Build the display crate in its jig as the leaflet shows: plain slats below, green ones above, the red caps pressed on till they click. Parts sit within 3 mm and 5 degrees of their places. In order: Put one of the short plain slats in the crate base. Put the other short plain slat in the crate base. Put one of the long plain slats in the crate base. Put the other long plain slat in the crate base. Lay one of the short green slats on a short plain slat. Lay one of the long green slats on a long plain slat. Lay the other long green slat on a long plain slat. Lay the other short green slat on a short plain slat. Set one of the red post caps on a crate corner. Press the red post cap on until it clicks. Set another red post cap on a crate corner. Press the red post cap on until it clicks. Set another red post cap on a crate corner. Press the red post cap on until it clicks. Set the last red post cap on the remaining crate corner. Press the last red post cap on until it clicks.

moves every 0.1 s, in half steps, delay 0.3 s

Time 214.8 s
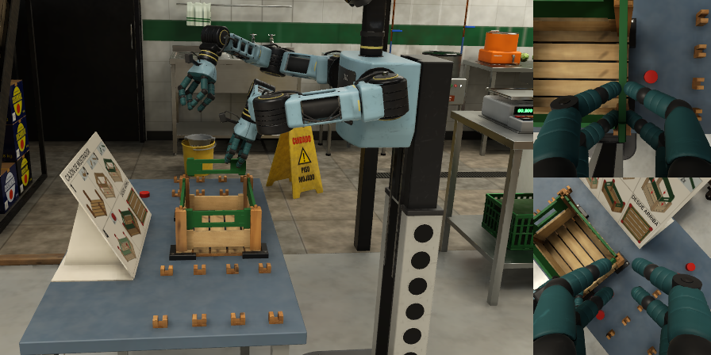C518 R446581683472587459417500556020t519482631i519518631m481518631r481482631e509557761 L477623673464593495489501599001t519509629i519492629m481492629r481509629e506571600

L504554498
L504538498
L504520498
Lt500482490i500530479m500531478r500469479
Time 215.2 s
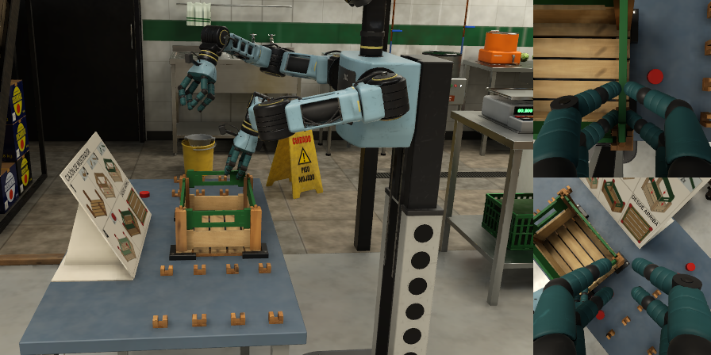C518 R446581683472587459417500556020t519482631i519518631m481518631r481482631e509557761 L477634673464593495489501599001t519509629i519492629m481492629r481509629e507575601

Lt500494497i500511494m500512494r500488494
Lt500501500i500499500m500499500r500501500
Lt500503500i500497500m500497500r500503500
Lt500504500i500496500m500496500r500504500
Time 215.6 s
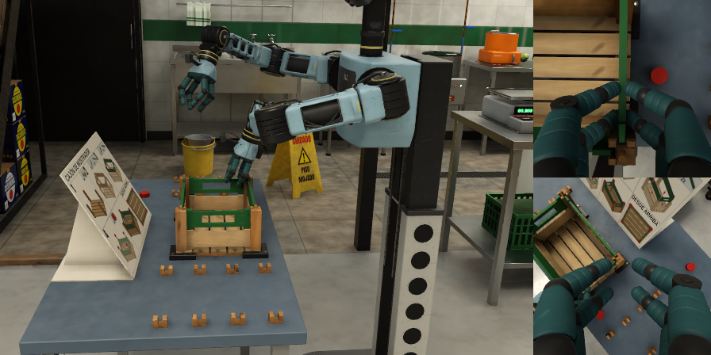C518 R446581683472587459417500556020t519482631i519518631m481518631r481482631e509557761 L477637673464593495489501599002t519509629i519491629m481491629r481509629e508576601

hold
hold
Lt500502501i500497501m500497501r500503501
Lt500503501i500496501m500496501r500504501
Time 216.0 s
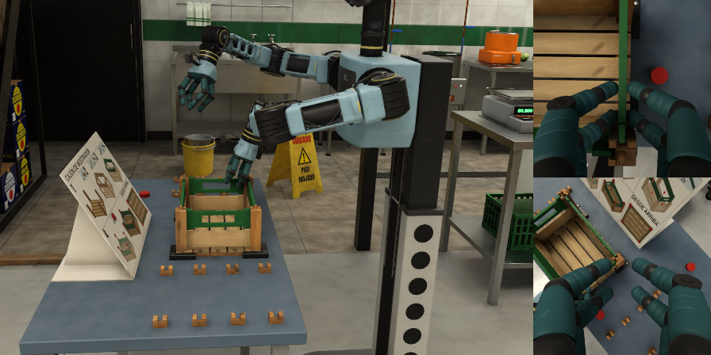C518 R446581683472587459417500556020t519482631i519518631m481518631r481482631e509557761 L477637673464593495490501599010t519514629i519487629m481487629r481513629e508576601

Lt500504502i500496502m500496502
Li500496501m500496501r500503501
Li500497501r500502501
hold
hold
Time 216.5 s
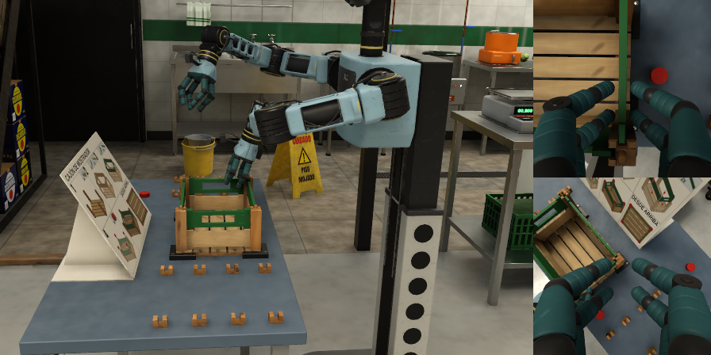C518 R446581683472587459417500556020t519482631i519518631m481518631r481482631e509557761 L477637673464593495490501599019t519518631i519483630m481482631r481517631e508576601

L502488504500506502500
L505472510500512504500
L508446521501522506500
L511424531501534506500
L512410541501542506500
L513406549503546508500t500507500i500494500m500494500r500506500
